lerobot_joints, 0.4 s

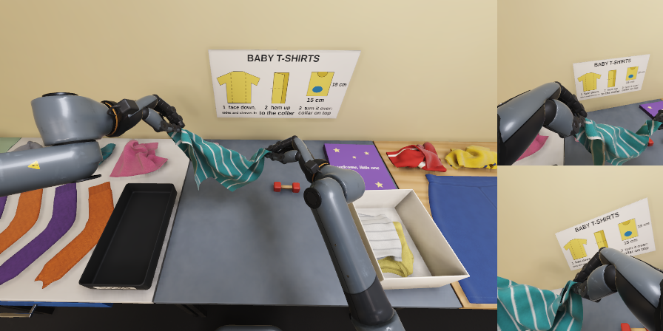R joints -4 9 -17 124 26 -42 46, 561 -61 301, 31 83 -46, 95 -23 22, 0, tips 16 41 123, 24 51 125, 6 50 125, -13 48 121. L joints 55 103 -67 138 37 -27 106, 544 176 406, 21 -53 -82, -98 -12 -18, 0, tips 16 -46 120, 24 -57 124, 6 -58 124, -13 -52 121. Torso joints 766. Base. Head 0 49. Camera 128 0 738, 66 0 -75, 0 -100 0
{"right_j1.pos": -4.0, "right_j2.pos": 9.4, "right_j3.pos": -17.2, "right_j4.pos": 123.8, "right_j5.pos": 26.0, "right_j6.pos": -42.4, "right_j7.pos": 46.4, "right_grip.pos": 0, "right_thumb_x.pos": 16.0, "right_thumb_y.pos": 41.2, "right_thumb_z.pos": 123.4, "right_index_x.pos": 23.8, "right_index_y.pos": 50.9, "right_index_z.pos": 125.1, "right_middle_x.pos": 5.6, "right_middle_y.pos": 49.6, "right_middle_z.pos": 124.8, "right_ring_x.pos": -12.6, "right_ring_y.pos": 47.7, "right_ring_z.pos": 121.2, "left_j1.pos": 54.7, "left_j2.pos": 102.7, "left_j3.pos": -66.7, "left_j4.pos": 138.4, "left_j5.pos": 36.7, "left_j6.pos": -26.5, "left_j7.pos": 105.6, "left_grip.pos": 0, "left_thumb_x.pos": 16.1, "left_thumb_y.pos": -46.2, "left_thumb_z.pos": 120.3, "left_index_x.pos": 24.4, "left_index_y.pos": -56.5, "left_index_z.pos": 124.2, "left_middle_x.pos": 5.6, "left_middle_y.pos": -57.9, "left_middle_z.pos": 124.0, "left_ring_x.pos": -13.0, "left_ring_y.pos": -51.8, "left_ring_z.pos": 121.1, "t1.pos": 766.1, "forward.pos": 0.0, "left.pos": 0.0, "turn_left.pos": 0.0, "pan.pos": 0.1, "tilt.pos": 48.7}

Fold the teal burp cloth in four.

{"right_j1.pos": 3.5, "right_j2.pos": 16.6, "right_j3.pos": -17.0, "right_j4.pos": 129.3, "right_j5.pos": 25.7, "right_j6.pos": -55.8, "right_j7.pos": 45.9, "right_grip.pos": 0, "right_thumb_x.pos": 21.7, "right_thumb_y.pos": 74.4, "right_thumb_z.pos": 105.7, "right_index_x.pos": 21.8, "right_index_y.pos": 28.1, "right_index_z.pos": 114.1, "right_middle_x.pos": 5.6, "right_middle_y.pos": 38.2, "right_middle_z.pos": 119.1, "right_ring_x.pos": -13.1, "right_ring_y.pos": 47.6, "right_ring_z.pos": 121.3, "left_j1.pos": 44.2, "left_j2.pos": 103.5, "left_j3.pos": -67.3, "left_j4.pos": 131.5, "left_j5.pos": 27.6, "left_j6.pos": -7.6, "left_j7.pos": 112.1, "left_grip.pos": 0, "left_thumb_x.pos": 20.9, "left_thumb_y.pos": -68.7, "left_thumb_z.pos": 108.4, "left_index_x.pos": 22.5, "left_index_y.pos": -39.0, "left_index_z.pos": 116.4, "left_middle_x.pos": 5.6, "left_middle_y.pos": -49.0, "left_middle_z.pos": 119.7, "left_ring_x.pos": -13.1, "left_ring_y.pos": -51.8, "left_ring_z.pos": 121.1, "t1.pos": 766.1, "forward.pos": -0.1, "left.pos": 0.0, "turn_left.pos": 0.0, "pan.pos": 0.0, "tilt.pos": 48.7}
